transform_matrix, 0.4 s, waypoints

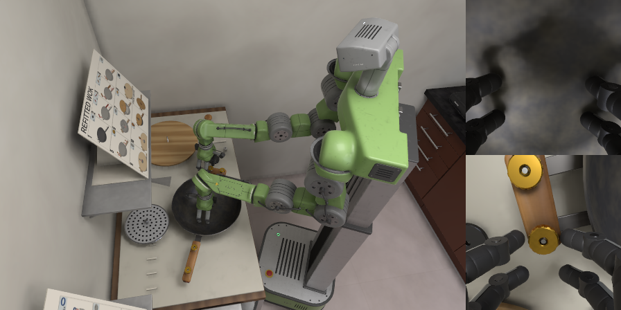R 553 -29 101, 0 0 -100, 11 99 0, 29, tips 18 -23 146, 18 22 147, -18 22 147, -18 -22 147. L 491 166 30, 1 0 -100, 13 -99 0, 71, tips 18 43 147, 18 -44 147, -18 -43 146, -18 43 146. Base. Camera 200 825 1327, 16 -61 -78, -96 -29 2
right matrix: -0.994 0.106 -0.004 0.553 0.106 0.994 -0.001 -0.029 0.004 -0.001 -1.000 0.101; gripper: 0.029; thumb: 0.018 -0.023 0.146; index: 0.018 0.022 0.147; middle: -0.018 0.022 0.147; ring: -0.018 -0.022 0.147
left matrix: 0.992 0.129 0.006 0.491 0.129 -0.992 0.000 0.166 0.006 0.000 -1.000 0.030; gripper: 0.071; thumb: 0.018 0.043 0.147; index: 0.018 -0.044 0.147; middle: -0.018 -0.043 0.146; ring: -0.018 0.043 0.146
base: 0.000 0.000 0.000

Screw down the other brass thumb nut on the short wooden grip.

right matrix: -0.931 -0.364 -0.005 0.553 -0.364 0.931 -0.002 -0.020 0.005 0.000 -1.000 0.100; gripper: 0.007; thumb: 0.018 -0.018 0.147; index: 0.018 0.019 0.147; middle: -0.018 0.014 0.147; ring: -0.018 -0.014 0.147
left matrix: 0.992 0.129 0.001 0.487 0.129 -0.992 0.003 0.167 0.002 -0.003 -1.000 0.017; middle: -0.018 -0.045 0.147; ring: -0.018 0.046 0.148
base: 0.000 -0.001 0.000
